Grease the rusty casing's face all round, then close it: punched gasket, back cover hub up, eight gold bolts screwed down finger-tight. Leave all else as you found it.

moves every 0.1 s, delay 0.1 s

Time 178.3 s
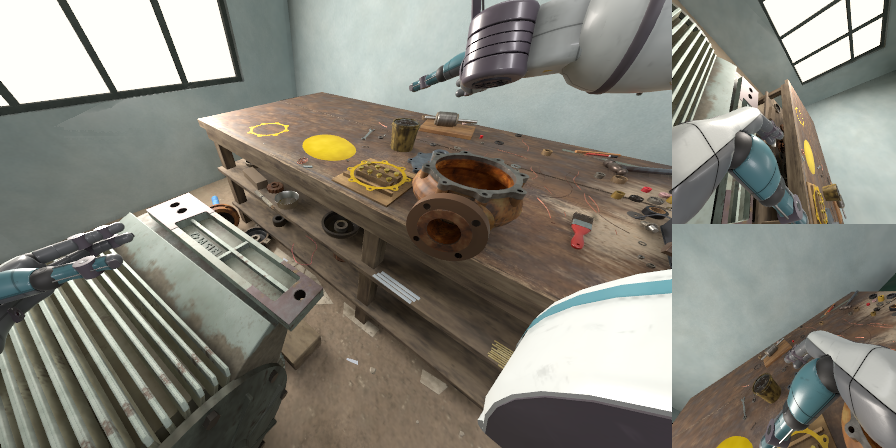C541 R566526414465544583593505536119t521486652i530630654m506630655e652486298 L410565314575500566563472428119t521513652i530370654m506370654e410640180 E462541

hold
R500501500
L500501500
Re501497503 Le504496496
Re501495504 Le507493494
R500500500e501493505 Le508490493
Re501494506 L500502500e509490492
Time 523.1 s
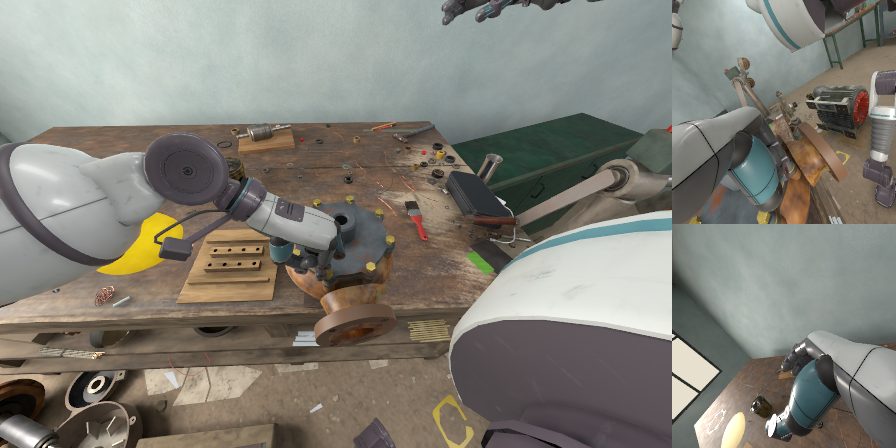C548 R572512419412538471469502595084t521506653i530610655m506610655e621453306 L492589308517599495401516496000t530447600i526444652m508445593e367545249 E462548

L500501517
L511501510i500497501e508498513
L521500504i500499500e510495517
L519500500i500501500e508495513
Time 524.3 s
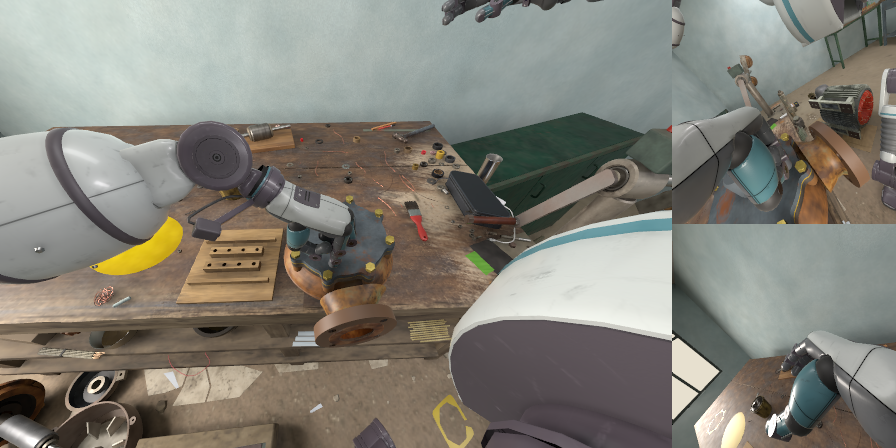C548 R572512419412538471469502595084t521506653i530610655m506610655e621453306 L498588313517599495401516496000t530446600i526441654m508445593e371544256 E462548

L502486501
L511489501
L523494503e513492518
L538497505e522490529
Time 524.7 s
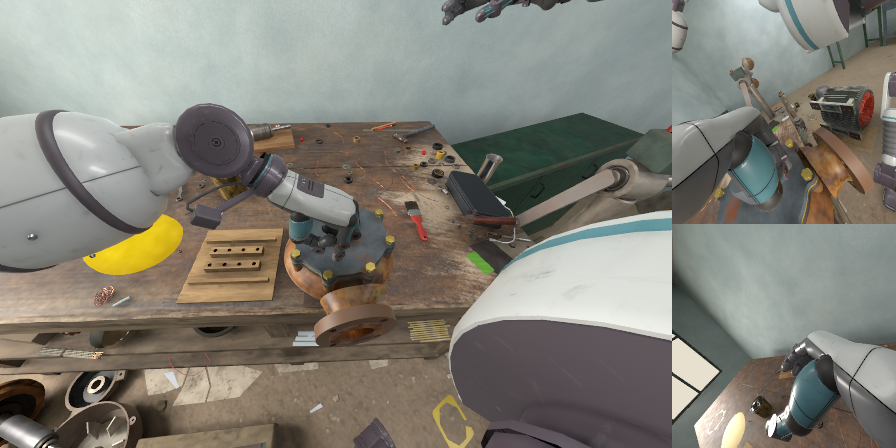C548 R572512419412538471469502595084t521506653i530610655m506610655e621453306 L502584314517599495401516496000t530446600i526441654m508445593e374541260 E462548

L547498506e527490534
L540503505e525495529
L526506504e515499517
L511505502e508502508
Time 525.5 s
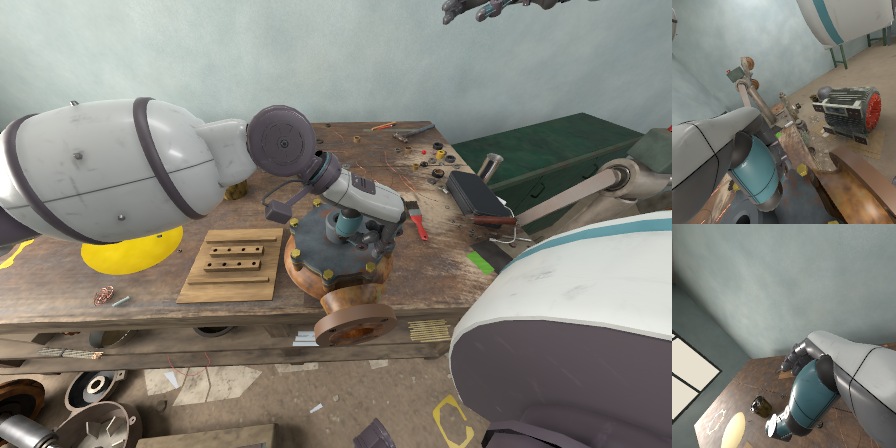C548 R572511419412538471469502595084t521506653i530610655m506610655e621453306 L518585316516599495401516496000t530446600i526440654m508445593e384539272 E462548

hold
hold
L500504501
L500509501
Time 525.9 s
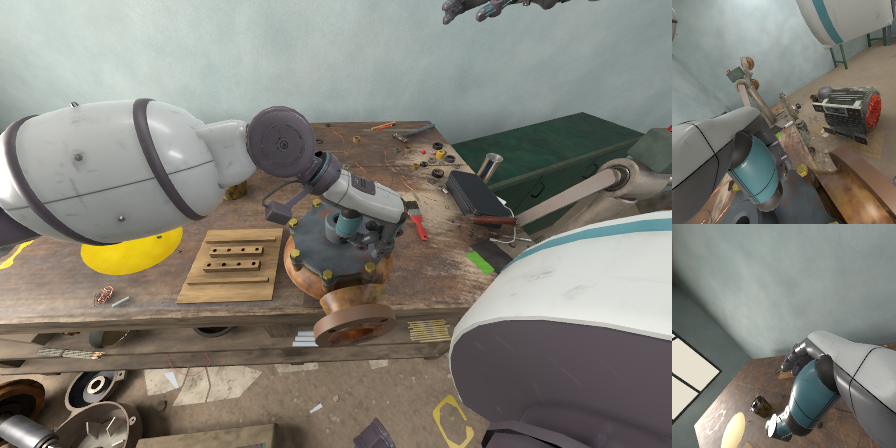C548 R572511419412538471469502595084t521506653i530610655m506610655e621453306 L518585316516599495401516496000t530446600i526440654m508445593e384539272 E462548

L500510501
L499507500
L497503495
L495501488e492497492
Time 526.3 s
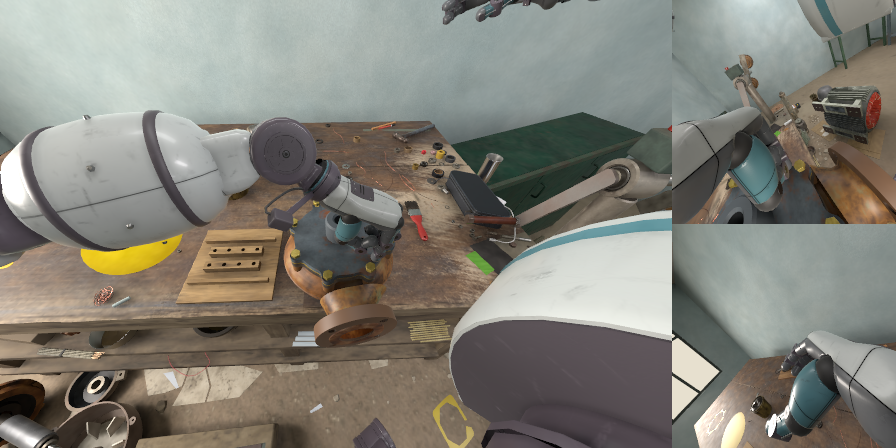C548 R572512419412538471469502595084t521506653i530610655m506610655e621453306 L518589315516599495401516496000t530446600i526440654m508445593e383541271 E462548

L496500481e490495490
L499499478e492495492
L502500477i501503499e494497494
L500500483i501509497e495497495
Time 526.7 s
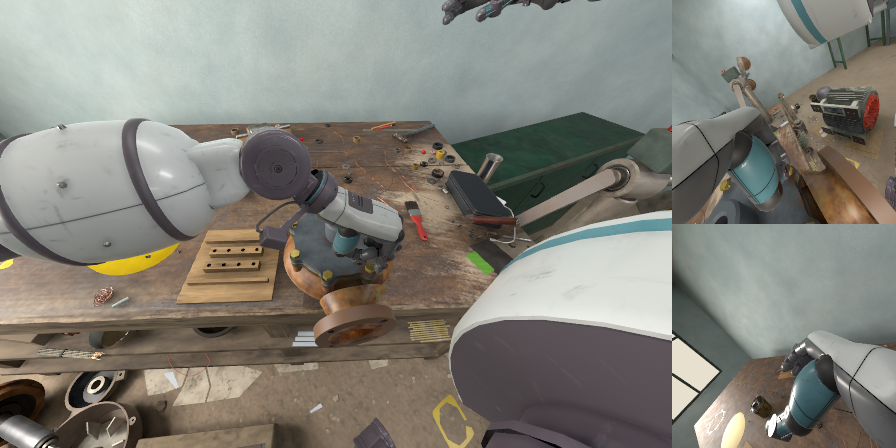C548 R572512419412538471469502595084t521506653i530610655m506610655e621453306 L518589308516599495401516496000t530445600i525436655m508445593e380540268 E462548

L489500491i501507498e490500489
L480501497i500503499e486504484
L484500505i500499500e492504490
L496500512i500499500e502503502
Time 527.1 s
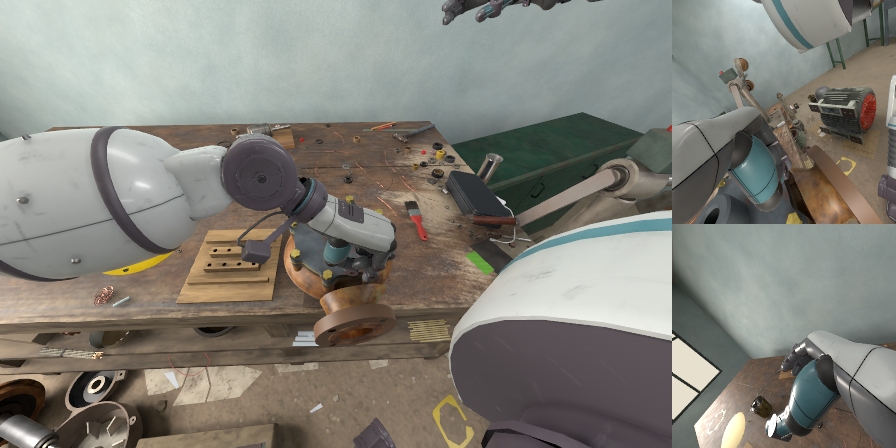C548 R572512419412538471469502595084t521506653i530610655m506610655e621453306 L512589306517598496401517496000t530445600i526442653m508445593e377540263 E462548

L503500518e509502510
L503500521i500501500e507503509
L500499521i499498501e506503507
L500500517i499496502e505503506
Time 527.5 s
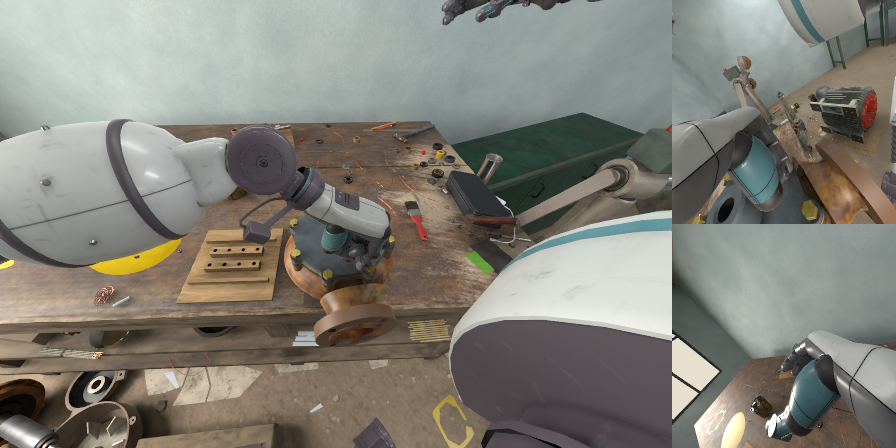C548 R572512419412538471469502595084t521506653i530610655m506610655e621453306 L512588313516599495401516496000t530446600i527446651m508445593e379541266 E462548

L511500510i499496502e510499511
L520501503e514496515
L516500495i500499500e507495508
L504500488e498497498
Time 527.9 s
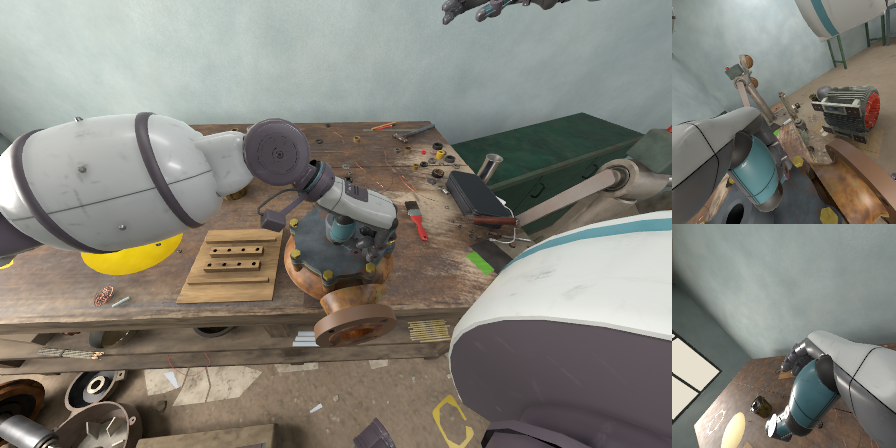C548 R572512419412538471469502595084t521506653i530610655m506610655e621453306 L518589315516599495401516496000t530446600i526441653m508445593e383541271 E462548

L497499483e491497491
L497500479i500499500e491497491
L500501477i500502500e494497494
L499500480i501505499e494498494
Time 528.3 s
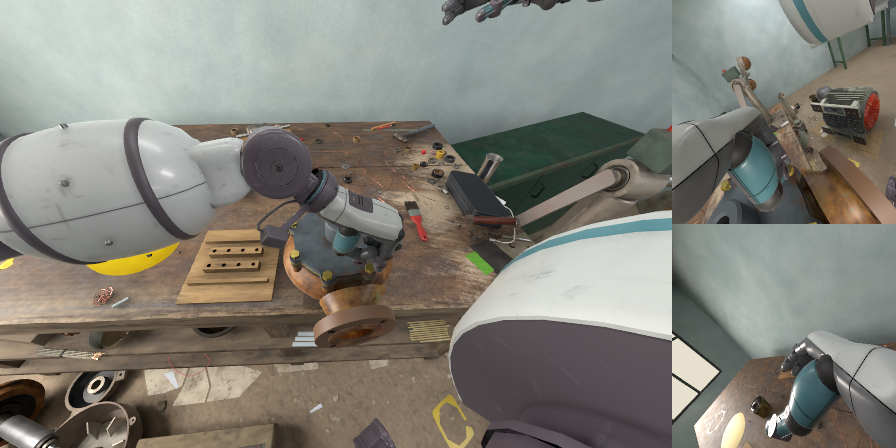C548 R572512419412538471469502595084t521506653i530610655m506610655e621453306 L518589308516599495401516496000t530446600i525437655m508445593e380539268 E462548

L488499489i501505498e491501489
L480500497e485504483
L485501506i500501500e493505491
L497500512i500498501e502503502
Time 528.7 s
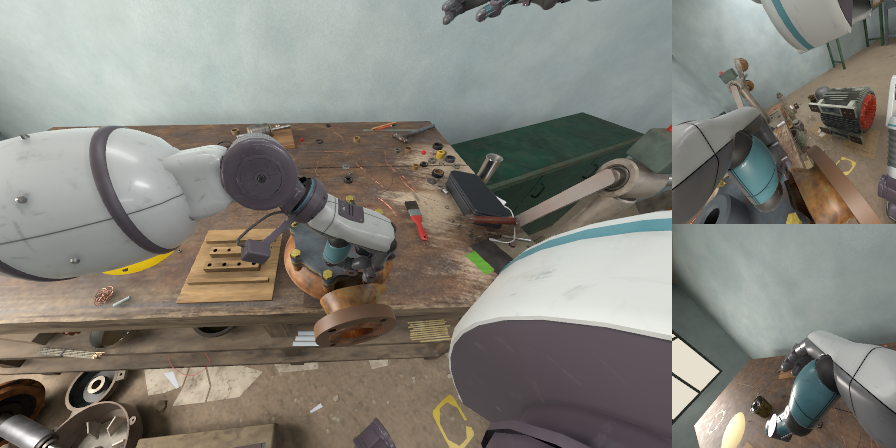C548 R572512419412538471469502595084t521506653i530610655m506610655e621453306 L513589306517598496401517496000t530446600i526441653m508445593e377540264 E462548

L503500518i500498501e508502509
L502500521i500499500e508502509
L500500522i499495502e506503507
L501500518e506502507
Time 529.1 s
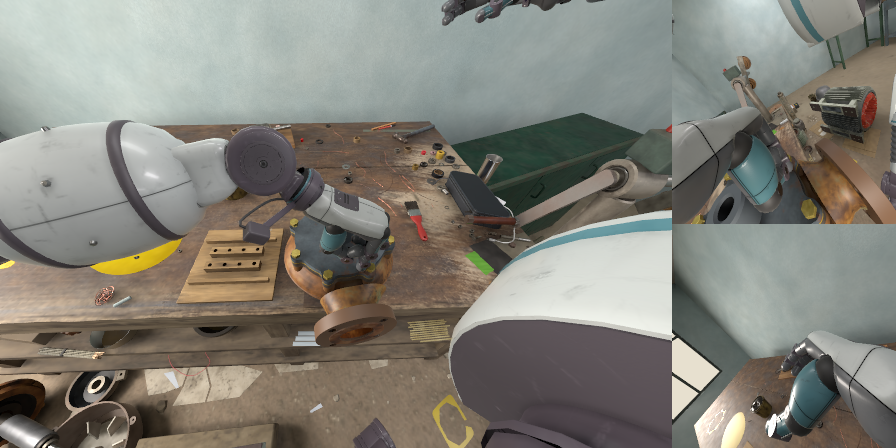C548 R572512419412538471469502595084t521506653i530610655m506610655e621454306 L512589314516599495401516496000t530447600i527444652m508445593e379542267 E462548

L512500511i498495501e509499511
L521500503i499499500e515496516
L516500494e507496508
L504500488e498497498
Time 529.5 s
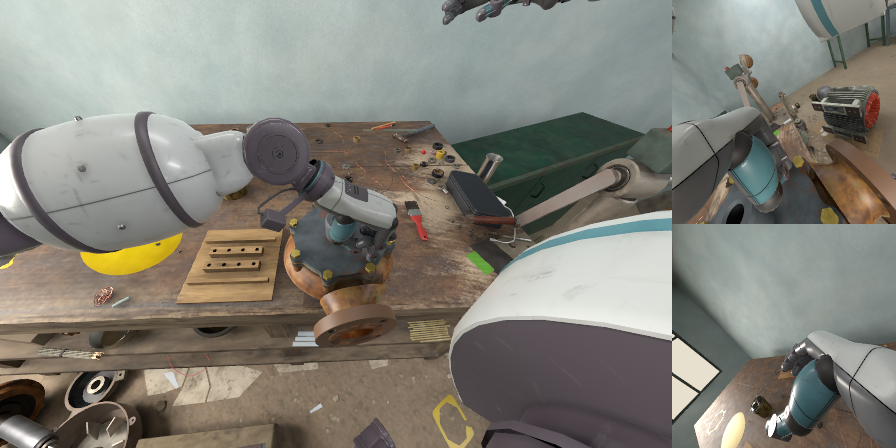C548 R572512419412538471469502595084t521506653i530610655m506610655e621453306 L518589315516599495401516496000t530446600i526441653m508445593e383541271 E462548

L496500483e491497491
L497500479e491497491
L501501476i500502499e493497493
L499500481i501507498e493497493
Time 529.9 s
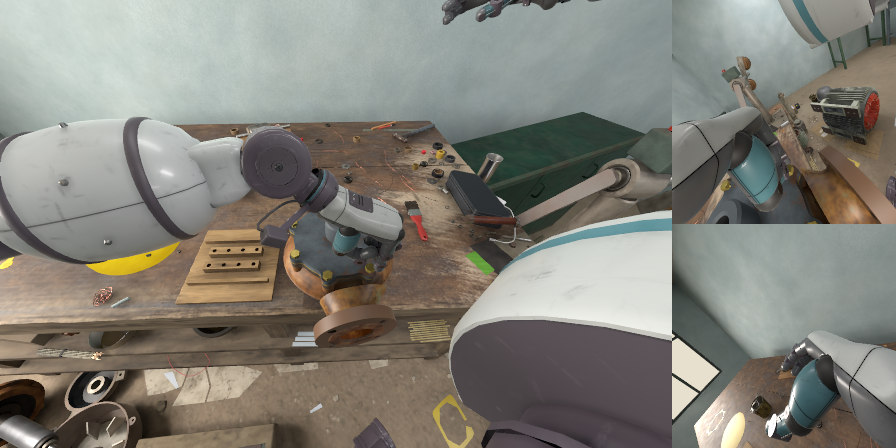C548 R572512419412538471469502595084t521506653i530610655m506610655e621453306 L518589308516599495401516496000t530446600i525437654m508445593e380539268 E462548

L488500490e489500488
L479500497i500501500e485504483
L485500505e491505490
L497500512e503503503
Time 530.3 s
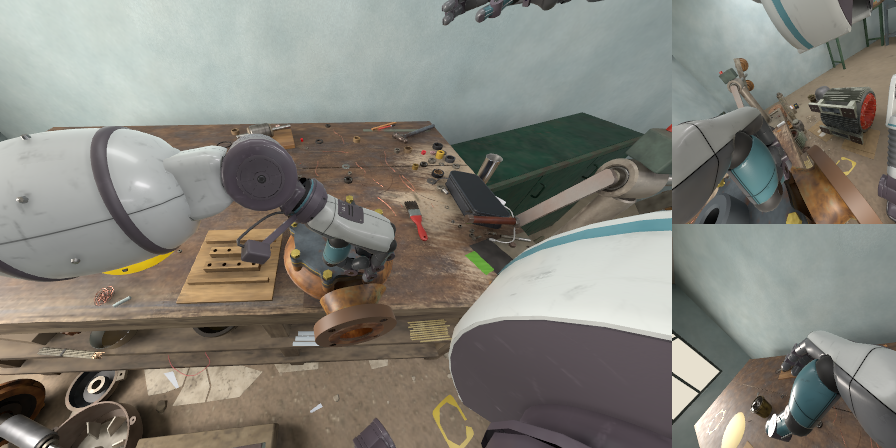C548 R572512419412538471469502595084t521506653i530610655m506610655e621453306 L512589306517598496401517496000t530446600i526441654m508445593e377540263 E462548

L504501518e507503509
L503500521e509502510
L499499521i499494502e505503506
L500500517i499492503e505502506
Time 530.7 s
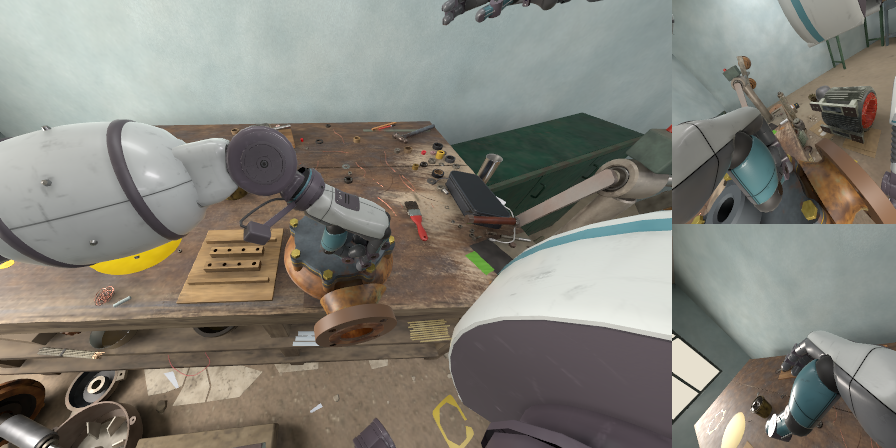C548 R572512419412538471469502595084t521506653i530610655m506610655e621453306 L512589313516599495401516496000t530446600i527445652m508445593e379541267 E462548

L511500510i499492503e510499511
L521500504i500499500e515496516
L516500495e507496508
L504500488i500502499e498497498
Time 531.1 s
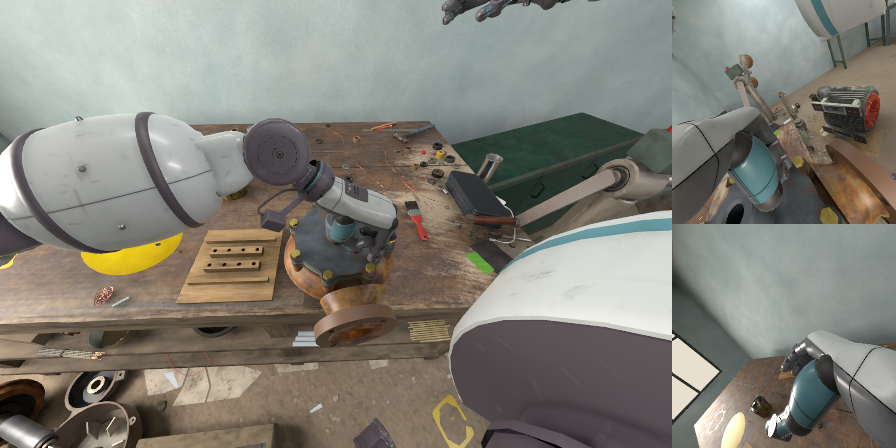C548 R572512419412538471469502595084t521506653i530610655m506610655e621453306 L518589315516599495401516496000t530445600i526440654m508445593e383541271 E462548

L496500482i500502500e491497491
L497500479e491497491
L501501478e494497494
L500500482i501508498e496497495
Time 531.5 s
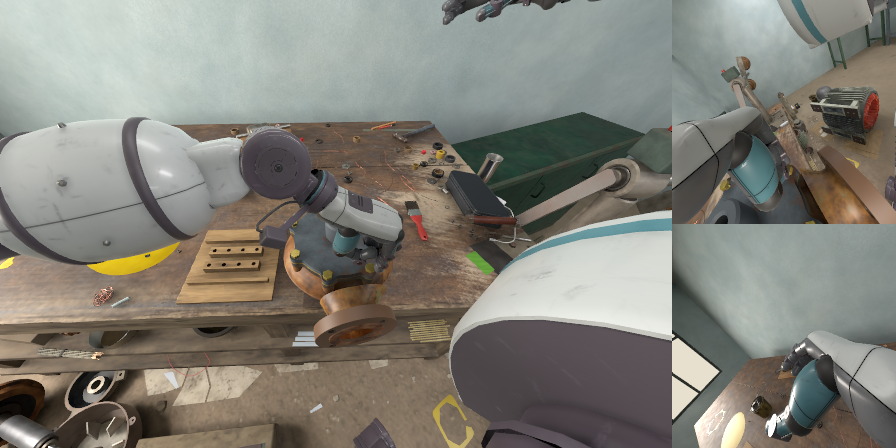C548 R572512419412538471469502595084t521506653i530610655m506610655e621453306 L518589308516599495401516496000t530445600i525436655m508445593e380539268 E462548

L489500490i501507498e489501488
L480500497i500502499e485504483
L484500506i500501500e493505491
L496500512e503503503
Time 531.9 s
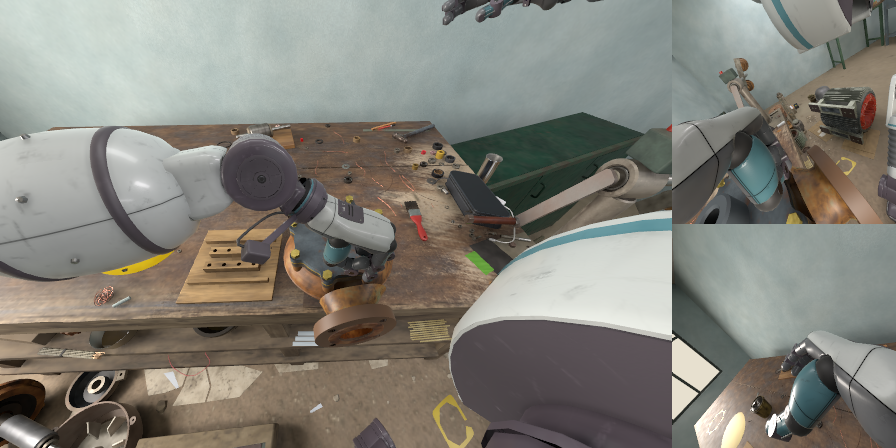C548 R572512419412538471469502595084t521506653i530610655m506610655e621453306 L512589306517599496401516496000t530446600i526442653m508445593e377540264 E462548

L503500518e509502510
L503500521e508502509
L500500521i499495502e505503506
L500501517i499493503e505503506
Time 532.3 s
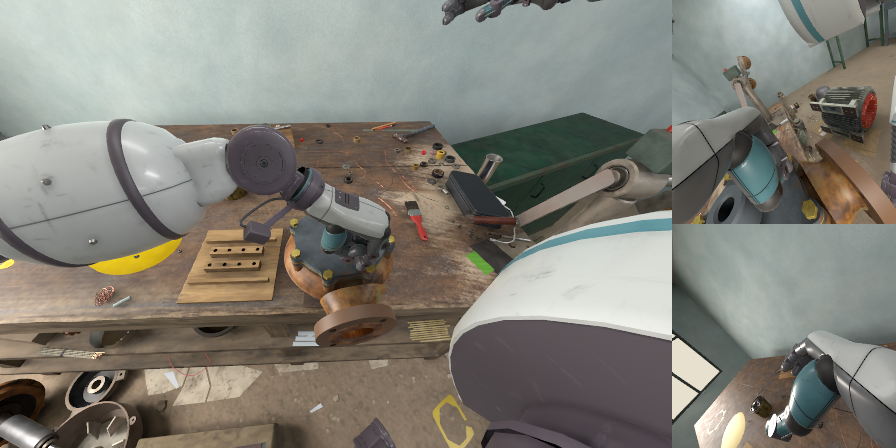C548 R572512419412538471469502595084t521506653i530610655m506610655e621453306 L512589314516599495401516496000t530446600i527445652m508445593e379541266 E462548

L511501510i499493502e511500512
L521499504i500499500e515496516
L519499500i500501500e511495512
Li500499500e505498505
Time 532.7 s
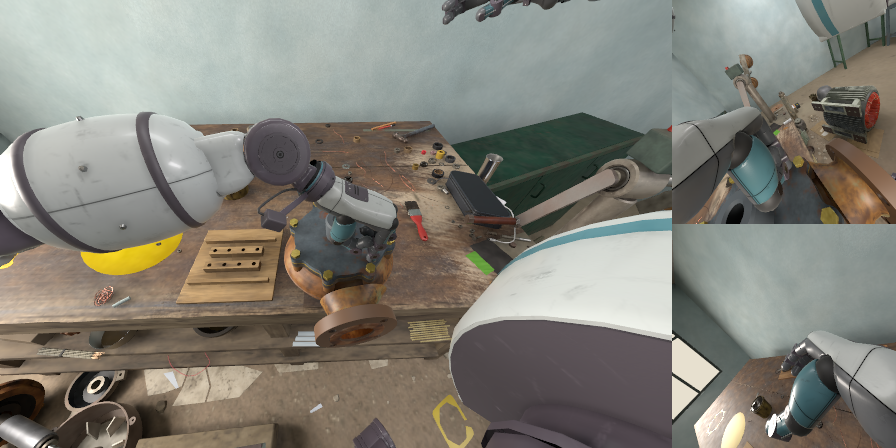C548 R572512419412538471469502595084t521506653i530610655m506610655e621453306 L518589316516599495401516496000t530446600i526440654m508445593e383540271 E462548

Li499500500
Li499500500
Li500501500
Li500501500
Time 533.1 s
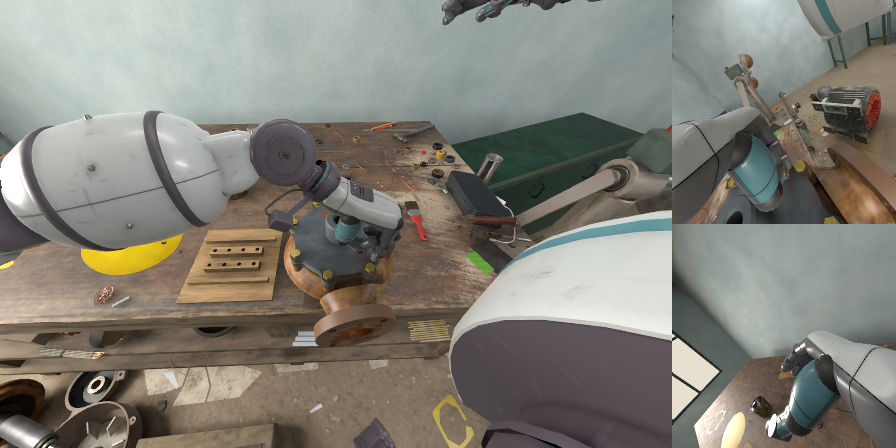C548 R572512419412538471469502595084t521506653i530610655m506610655e621453306 L518589316516599495401516496000t530446600i526440654m508445593e384540272 E462548

L500500499
L498500494
L495500489
L496500483
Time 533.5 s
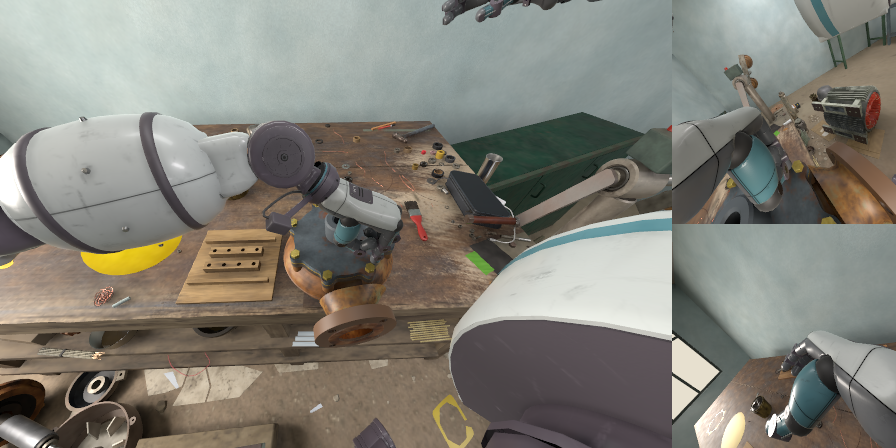C548 R572512419412538471469502595084t521506653i530610655m506610655e621453306 L517589314516599495401516496000t530446600i526439654m508445593e382540270 E462548

L499500479e492496492
L502501476e494495494
L499500481e494495494
L488500489i501506498e490500489
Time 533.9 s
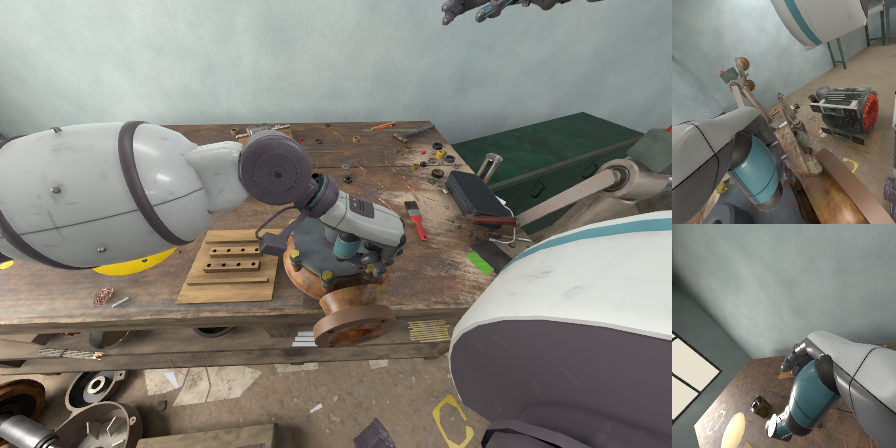C548 R572512419412538471469502595084t521506653i530610655m506610655e621454306 L517589307516599496401516496000t530446600i526440654m508445593e380539268 E462548

L479500497i500502499e486504484
L485500506i500501500e491505490
L497500512i500499500e502503502
L504500518e509502510
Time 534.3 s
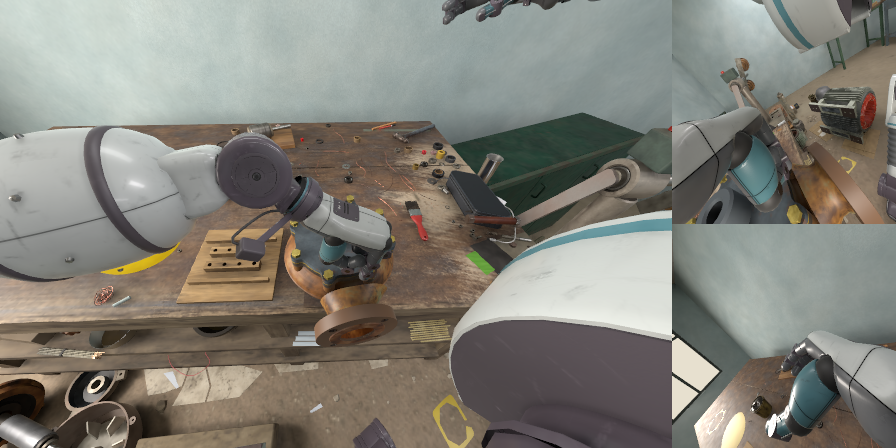C548 R572511419412539471469502595084t521506653i530610655m506610655e621453306 L513589308517598495401517496000t530446600i526441653m508445593e377540264 E462548

L503501521i500499500e509503510
L499501521e506503507
L500501517i499493503e505502506
L511500510i498493503e510499511
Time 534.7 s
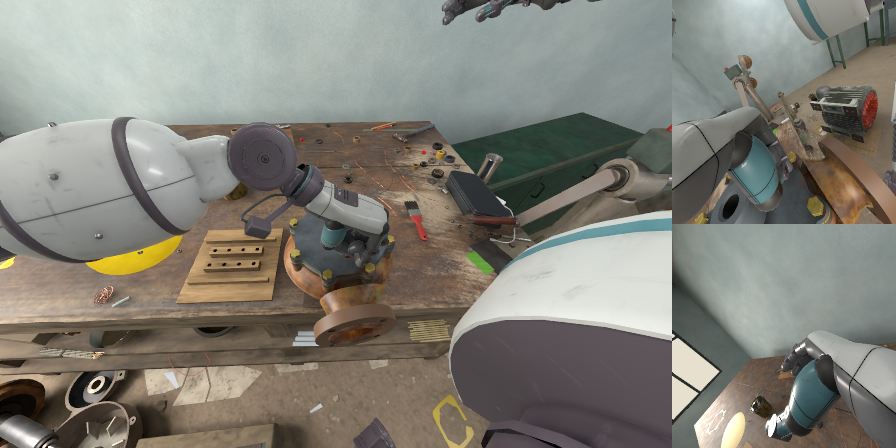C548 R572512419412538471469502595084t521506653i530610655m506610655e621453306 L512589315517598495401516496000t530445600i526441653m508445593e380541267 E462548

L521500503i500499501e514496515
L516500495e507496508
L504500488e498497498
L496500482i500501500e491497491
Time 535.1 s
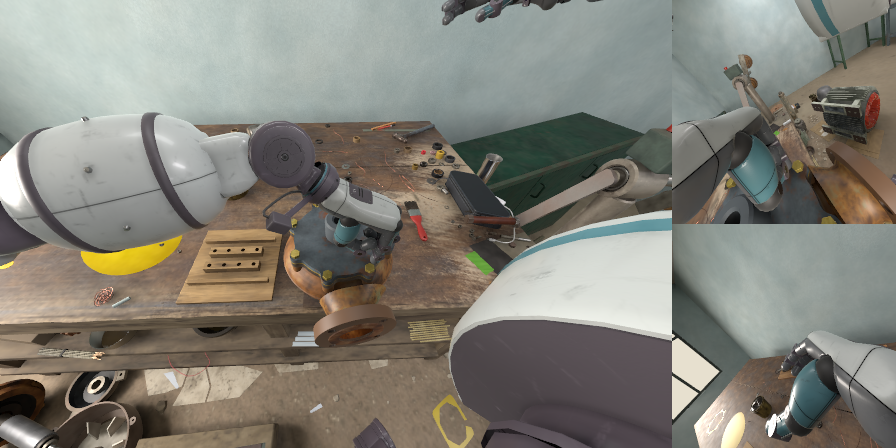C548 R572512419412538471469502595084t521506653i530610655m506610655e621453306 L517589314516599495401516496000t530445600i526440654m508445593e382540270 E462548

L497500479e491497491
L500500478i500504499e493497493
L500500482i501507498e494497494
L489500490i501506498e490501489
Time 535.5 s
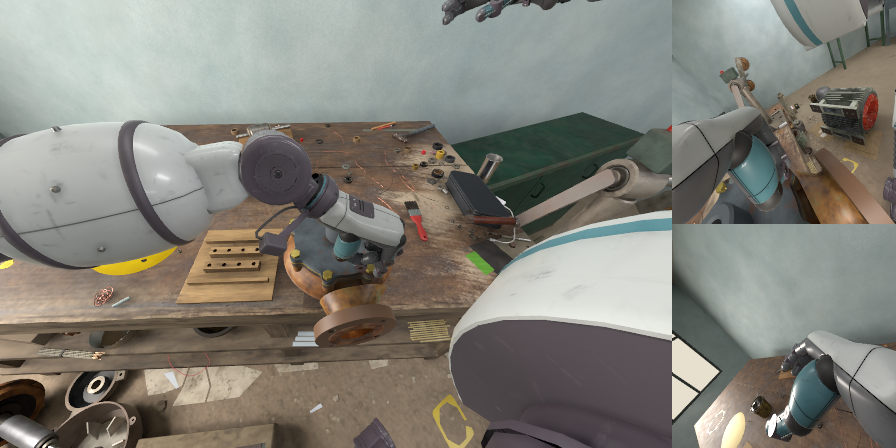C548 R572512419412538471469502595084t521506653i530610655m506610655e621453306 L518589307516599496401516496000t530445600i526439654m508445593e380538268 E462548

L480501497i500503499e486504484
L484500506i500501500e493505491
L496500512e502503502
L503500518e508503509
